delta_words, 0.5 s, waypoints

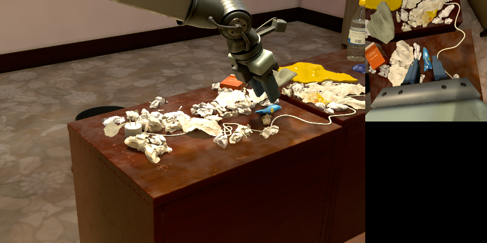R 192 422 1055, 42 85 32, 60 0 -80, 33. Camera 927, 0 43 91, 100 0 0

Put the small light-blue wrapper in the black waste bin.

R right 5 down 30 away 4 tipaway 0 open 1
